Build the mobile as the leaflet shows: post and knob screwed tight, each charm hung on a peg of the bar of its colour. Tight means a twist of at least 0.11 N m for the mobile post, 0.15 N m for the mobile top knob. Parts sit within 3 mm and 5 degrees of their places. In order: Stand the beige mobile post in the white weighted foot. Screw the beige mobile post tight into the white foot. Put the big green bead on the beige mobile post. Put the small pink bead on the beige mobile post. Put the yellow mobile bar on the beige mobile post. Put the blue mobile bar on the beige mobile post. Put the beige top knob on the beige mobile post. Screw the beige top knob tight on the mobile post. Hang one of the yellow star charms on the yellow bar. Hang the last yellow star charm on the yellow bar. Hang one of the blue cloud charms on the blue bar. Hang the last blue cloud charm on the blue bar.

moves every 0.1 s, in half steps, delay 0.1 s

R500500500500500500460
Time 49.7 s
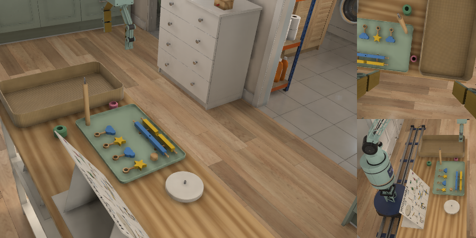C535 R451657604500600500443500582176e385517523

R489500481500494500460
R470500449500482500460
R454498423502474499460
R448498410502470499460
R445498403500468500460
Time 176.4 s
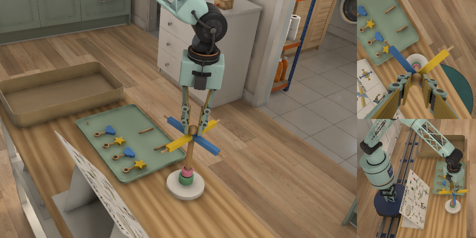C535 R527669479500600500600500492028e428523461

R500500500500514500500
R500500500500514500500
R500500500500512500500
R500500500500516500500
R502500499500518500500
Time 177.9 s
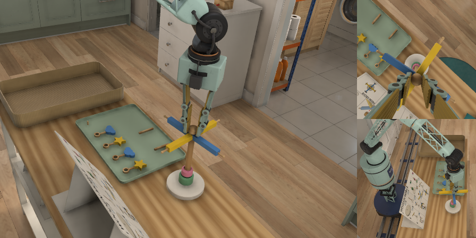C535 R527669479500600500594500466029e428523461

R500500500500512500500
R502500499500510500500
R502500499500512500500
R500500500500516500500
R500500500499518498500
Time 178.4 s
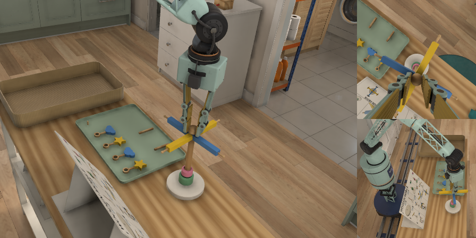C535 R527669479500600500590501457029e429523461

R502500499500516500500
R502500499500514500500
R502500499500512500500
R500500500500508500500
R502500499500506500500
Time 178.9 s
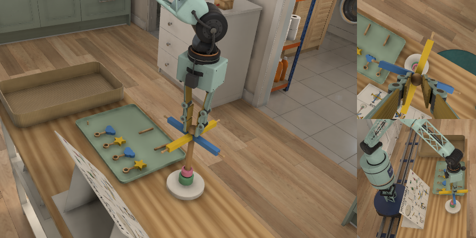C535 R527669479500600500583500445028e428523461

hold
hold
R502500499499500498522
hold
R502500499500500500500
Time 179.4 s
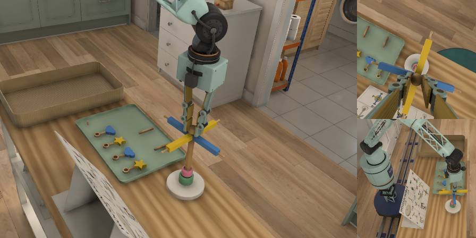C535 R527669479500600500582500442028e428523461

hold
hold
hold
hold
hold
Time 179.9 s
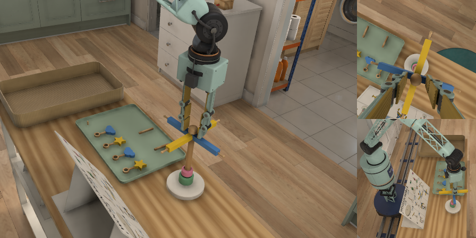C535 R528669479500600500582500442050e429523461

R500500500500500500472
hold
hold
hold
hold
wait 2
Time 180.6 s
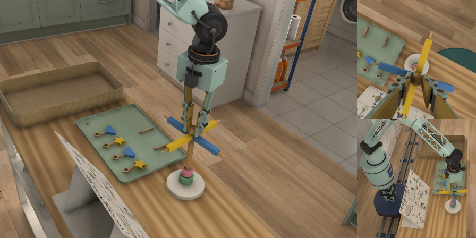C535 R527669479500600500582500442029e428523461

hold
R502500499500512500500
R502500499500522500500
R502500499500524500500
R502500499499524498500
R501500497499516498500
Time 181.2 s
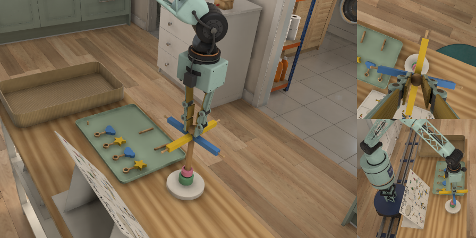C535 R527669479499600500574501433028e429523461

hold
hold
R502500499500502500521
hold
hold
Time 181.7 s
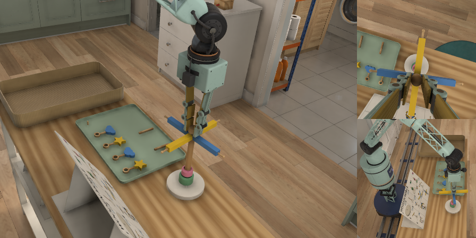C535 R527669479500600500570500429029e428523461

hold
hold
hold
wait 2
R500496500
R500490500e500490500
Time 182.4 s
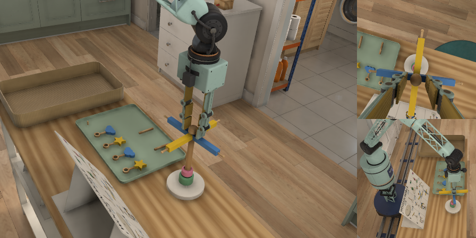C535 R528669479500600500569500428050e428523461

R498478501e501478502
R500468500e501466502
R500460500e500460500
R500452500e498456501
R500448500e498456501
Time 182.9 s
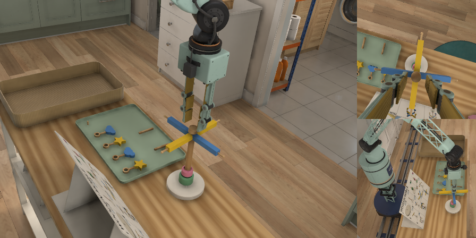C535 R527661479500600500569500428050e428516461

R500452500e498458501
R499462498e500462500
R499464498e501464502
R500462500e501464502
R500464500e501464502
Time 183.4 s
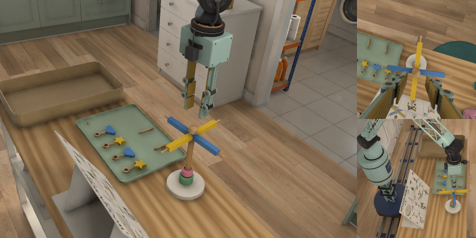C535 R528648479500600500569500428050e428504461

R500466500e503464501
R500462500e501462502
R500462500e501462502
R498462501e501462502
R500462500e501462502
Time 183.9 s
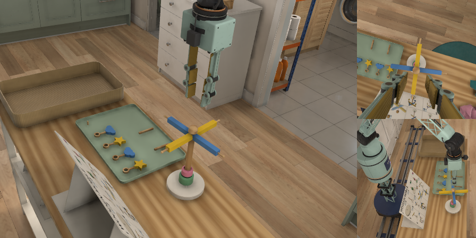C535 R527638479500600500569500428050e428494461

R500460500e501462502
R500462500e503462501
R500462500e503460501
R500460500e501458502
R500458500e501460502
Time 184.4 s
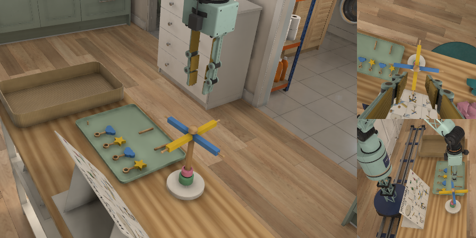C535 R527627479500600500569500428050e428483461

R500466500e503464501
R500476500e505470502
R500488500e504482501
hold
hold
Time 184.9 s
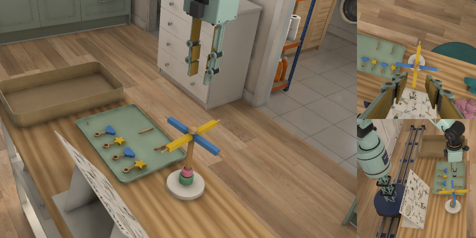C535 R527620479500600500569500428050e428474461

hold
hold
hold
R484516510500484494492
R467534520500466489500
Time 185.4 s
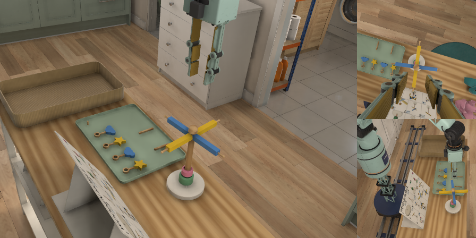C535 R527621479501600500571500429050e428474461

R453544529499456485500
R451548530500450483500
R449550530498448482500
R447548529498450482500
R448550533496450482500
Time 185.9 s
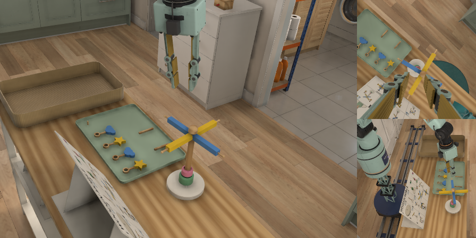C535 R514634487515599503594486467042e421468465

R449550530496448482500
R449552530494448483500
R454550527492454484500
R468534518494470489500
R484516508499484496500
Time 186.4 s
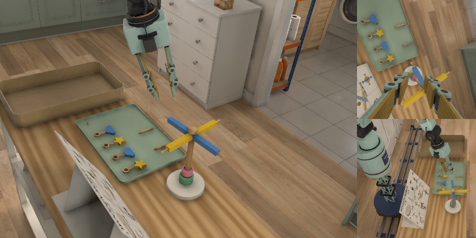C535 R501648495530595507594469513042e417466470

R491508503500492500500
R493510505500494500500
R494510506499492498500
R493510505497492499500
R492510503497492499500
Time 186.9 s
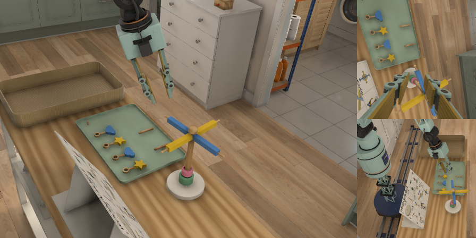C535 R499651496532594509592467522042e418467472

R491510503499492496500
R491508503499492496500
R492508507499492498500
R491510510499492498500
R491510505499492496500
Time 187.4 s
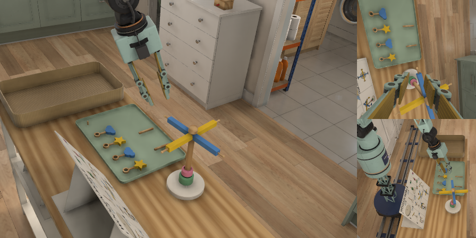C535 R497653497533594510589465530042e419468473

R482524504495486493500
R464554513488472485500
R451580517482460479500
R445592513477458476500
R448594503473462478500
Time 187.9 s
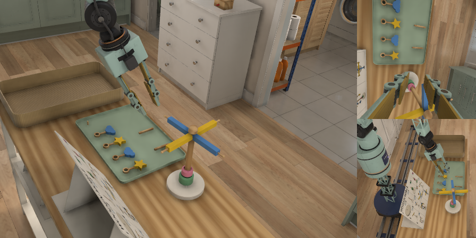C535 R488667500542590511573460555042e424474479

R456592496469464477500
R464586489465464478500
R473580484461468480500
R479576482460470482500
R481572481458472483500
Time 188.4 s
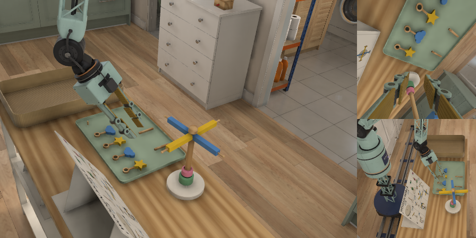C535 R479688498556583502544468584042e439500500

R483568481458474483500
R483562487460476482500
R485558488465480485500
R487558488478488491500
R490558489
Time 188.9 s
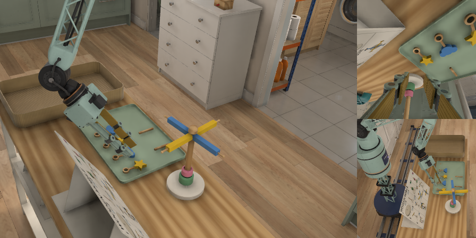C535 R474708492569572490516499599042e448532519

R494552494
R496542499499500498500
R498522501
R500506500
hold
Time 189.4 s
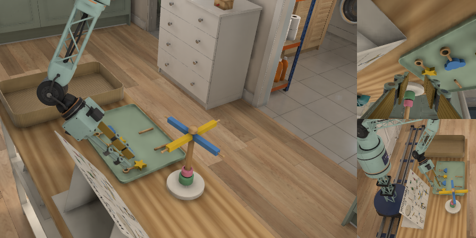C535 R473718491570570489515501599042e451549524

hold
R497526499
R496548499
R498548501
R498532501
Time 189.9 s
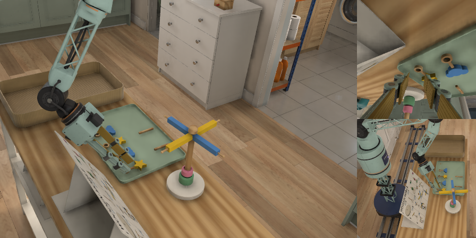C535 R472725491570571489515501599042e453555525

R498518501
hold
R500502500
R500500500501500502473
hold
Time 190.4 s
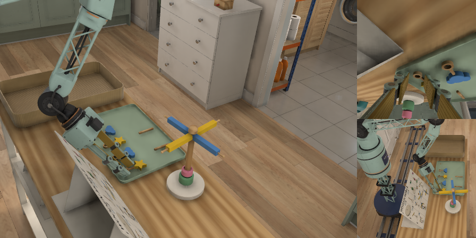C535 R472728491570571489515500599042e453561526

hold
hold
hold
hold
hold
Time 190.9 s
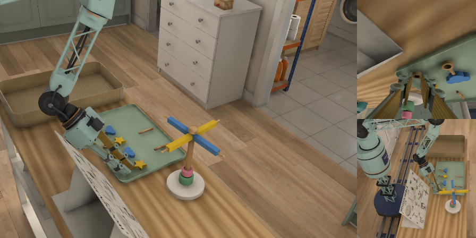C535 R472728491569571489515500599023e454560526

hold
R501470496
R505440490500502500500
R508436480504512505500
R514452472510522509500
R515462469513534514500
